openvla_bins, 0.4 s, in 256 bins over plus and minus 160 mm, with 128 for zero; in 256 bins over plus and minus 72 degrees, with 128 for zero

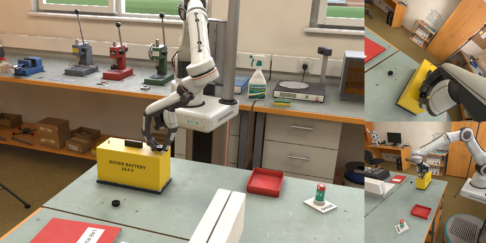R -73 78 1367, -1 94 33, -93 -13 34, 15, tips 22 49 176, 34 85 177, 8 86 177, -14 58 82, -31 58 74. Base. Camera 686, 2 -94 -33

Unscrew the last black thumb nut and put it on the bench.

128 128 129 130 57 103 2 128 126 128 128 129 128 128 128 128 127 129 128 128 128 127 128 128 128
